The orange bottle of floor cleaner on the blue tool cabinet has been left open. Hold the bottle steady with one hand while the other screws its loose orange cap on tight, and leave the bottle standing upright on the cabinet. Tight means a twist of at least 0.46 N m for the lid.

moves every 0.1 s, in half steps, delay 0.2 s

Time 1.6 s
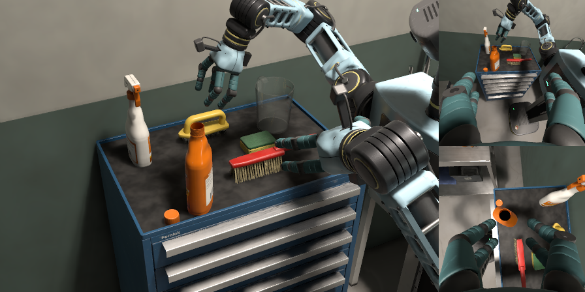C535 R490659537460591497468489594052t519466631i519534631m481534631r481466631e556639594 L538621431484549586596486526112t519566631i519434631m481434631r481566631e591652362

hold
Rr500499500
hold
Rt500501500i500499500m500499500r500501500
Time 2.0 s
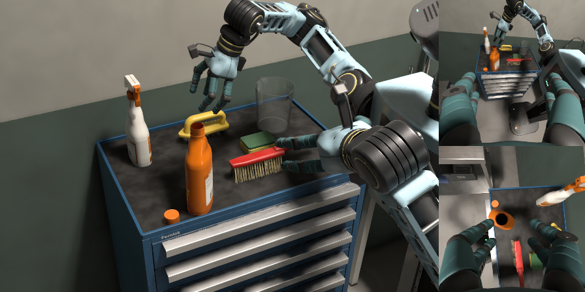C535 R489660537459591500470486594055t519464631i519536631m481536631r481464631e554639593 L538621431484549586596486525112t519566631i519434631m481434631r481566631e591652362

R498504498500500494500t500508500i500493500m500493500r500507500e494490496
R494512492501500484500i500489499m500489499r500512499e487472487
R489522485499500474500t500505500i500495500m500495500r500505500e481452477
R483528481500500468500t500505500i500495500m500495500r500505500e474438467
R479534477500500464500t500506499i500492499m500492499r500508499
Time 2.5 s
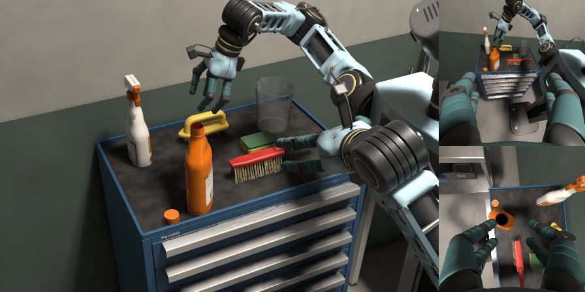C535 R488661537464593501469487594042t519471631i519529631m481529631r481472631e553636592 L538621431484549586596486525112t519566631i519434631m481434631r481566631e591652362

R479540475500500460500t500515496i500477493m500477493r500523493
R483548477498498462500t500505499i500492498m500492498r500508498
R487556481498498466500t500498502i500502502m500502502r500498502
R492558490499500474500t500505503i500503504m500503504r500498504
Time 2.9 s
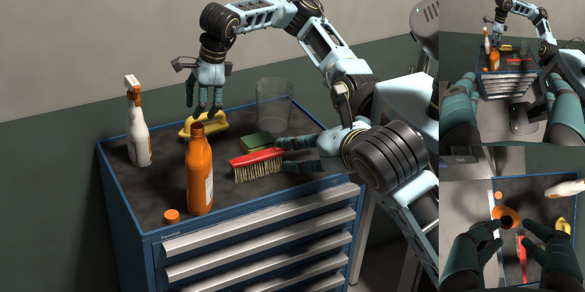C535 R485666534481598501468493594026t519478630i519520629m481520629r481480630e549627587 L538621431484549586596486526112t519566631i519434631m481434631r481566631e591652362

R496552496499500482500r500500503
R500538500499500488500t500505500i500497501m500497501r500503501
R504522500t500503500i500495500m500495500r500504500
Rt500505498i500494498m500494498r500507498
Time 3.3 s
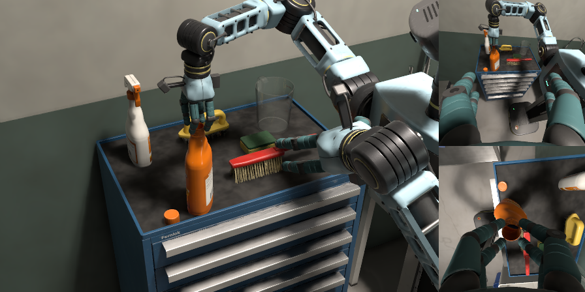C535 R484676531498600500467499594016t519485632i519518631m481518631r481483631e543624581 L538621431484549586596486526112t519566631i519434631m481434631r481566631e591652362

R504504500500500500500t500509496i500489495m500489495r500512495
Rt500507497i500492496m500492496r500509496
hold
Rt500506498i500492497m500492497r500508497
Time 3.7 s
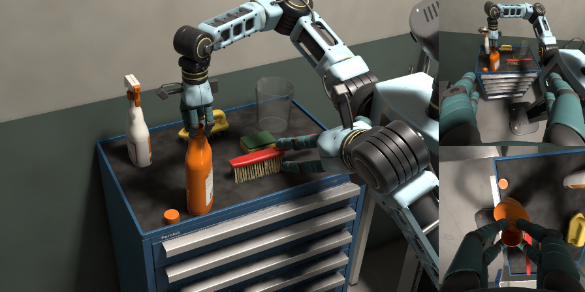C535 R484678531500600500466500594010t519487631i519514630m481514630r481487631e542624581 L538621431484549586596486525112t519566631i519434631m481434631r481566631e591652362

Rt500508497i500489496m500489496r500511496
Rt500507497i500491496m500491496r500509496
hold
Rt499506498
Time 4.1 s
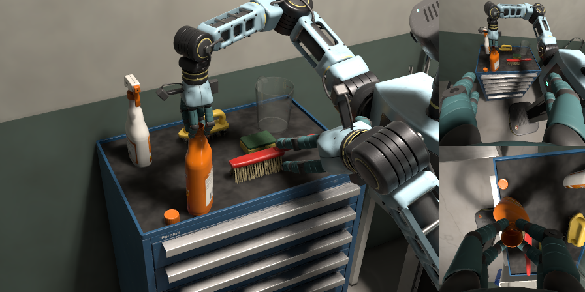C535 R484678531500600500466500594009t519488630i519513630m481513630r481487630e542624581 L538621431484549586596486525112t519566631i519434631m481434631r481566631e591652362

Rm500491497
Rt499506498i500490497r500510496
Rt499507497i500490496m500490496
hold
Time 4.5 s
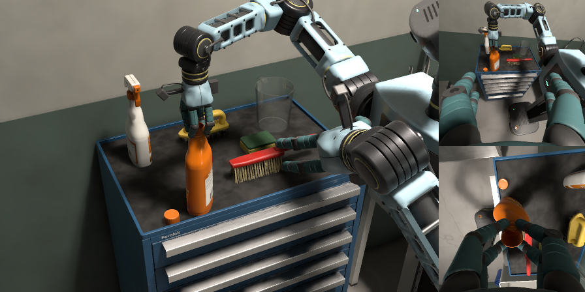C535 R484678531500600500467500594009t519488630i519513630m481513630r481487630e542624581 L538621431484549586596486525112t519566631i519434631m481434631r481566631e591652362

hold
hold
hold
hold
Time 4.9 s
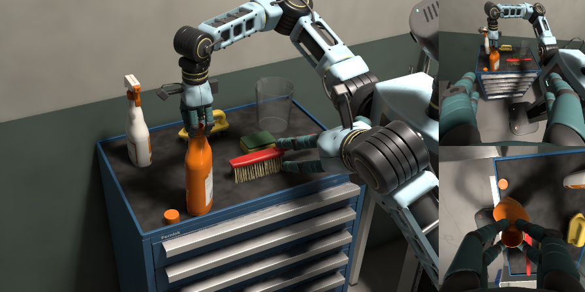C535 R484678531500600500467500594008t519489630i519513630m481513630r481487630e542624581 L538621431484549586596486525112t519566631i519434631m481434631r481566631e591652362

hold
hold
Rt499510496i500484493m500484493r500516493
Rt499515493i500477488m500477488r500524487
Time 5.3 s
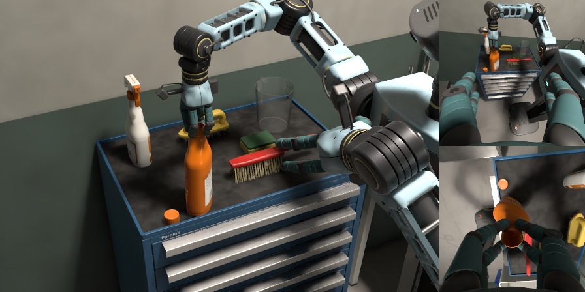C535 R484678531500600500467500594008t519489630i519513630m481513630r481487630e542624581 L538621431484549586596486525112t519566631i519434631m481434631r481566631e591652362

Rm500476488
Rt499515493m500477487
Rt500515493i500478488r500524487
Rt499512494i500481490m500479489r500523488
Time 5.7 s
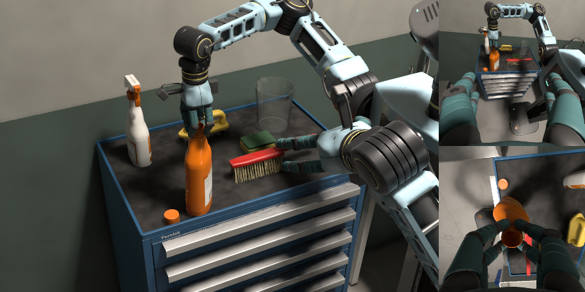C535 R484678531500600500467500594005t519490629i519511629m481512630r481488630e542624581 L538621431484549586596486525112t519566631i519434631m481434631r481566631e591652362

hold
Rt499509495m500480490r500522489
hold
Ri500482491m500481490r500521489
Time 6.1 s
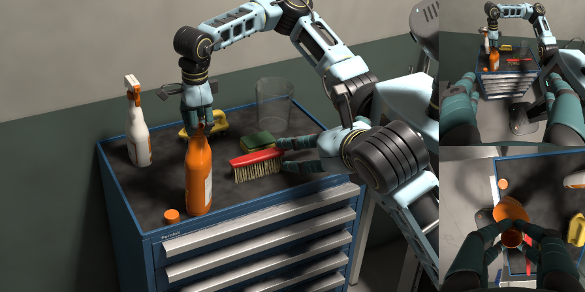C535 R484678531500600500467500594001t520493628i519511629m481512629r481488630e542624581 L538621431484549586596486525112t519566631i519434631m481434631r481566631e591652362

hold
R506498502
hold
hold
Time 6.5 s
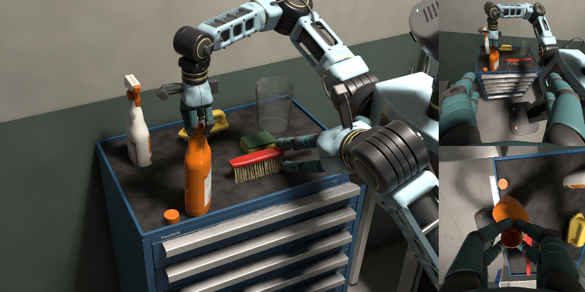C535 R484678531500600500467500594001t520494628i519511629m481512629r481487630e542624581 L538621431484549586596486525112t519566631i519434631m481434631r481566631e591652362

hold
R504498500
hold
hold
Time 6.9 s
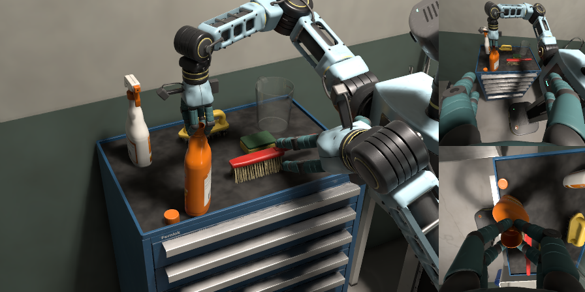C535 R484678532500600500467500594001t520494628i519511629m481512629r481487630e543625581 L538621431484549586596486525112t519566631i519434631m481434631r481566631e591652362

R504490500
R504482500
R504470500t498510495i500480489m500479488r500524487
R504456500t498512494i500477487m500476486r500527485
R506446498t498514493i500474485m500473484r500529483
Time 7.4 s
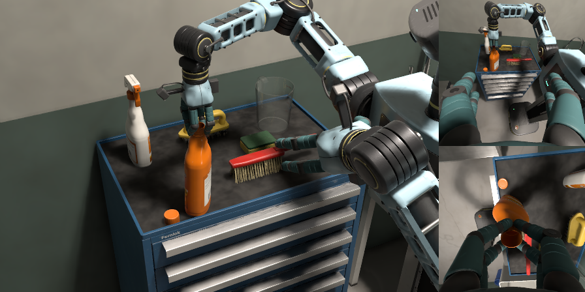C535 R484678532500600500467500594001t520494628i519511629m481512629r481487630e543624581 L538621431484549586596486525112t519566631i519434631m481434631r481566631e591652362

R506444498t498514492i500473483m500472483r500530481
R506444496i500475484r500530482
R506454498t498511493i500477486m500474484r500529483
Rt498511494i500478487m500475485r500528484
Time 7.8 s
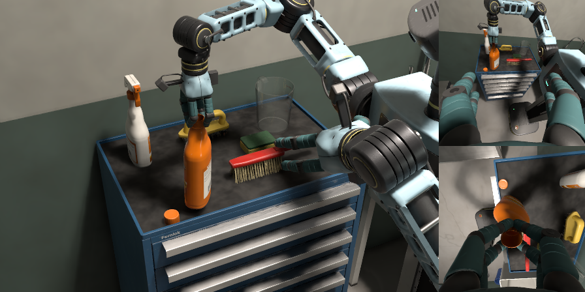C535 R484671532500600500466500594000t520495627i519508628m481512629r481487630e544621580 L538621431484549586596486525112t519566631i519434631m481434631r481566631e591652362

hold
Rt499510495i500479488m500476487r500527485
R504490498i500480488r500526485
hold
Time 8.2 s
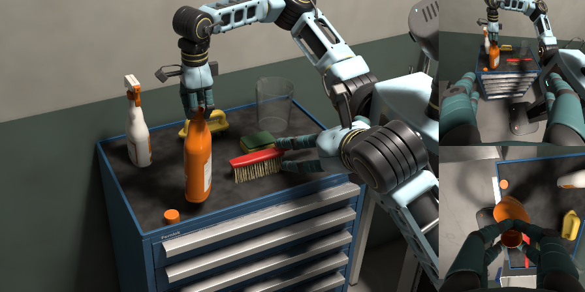C535 R484667532500600500466500594000t520495627i519508628m481512629r481487630e544620579 L538621431484549586596486525112t519566631i519434631m481434631r481566631e591652362

Rt498509495r500526486
Ri500481489m500477488
hold
hold
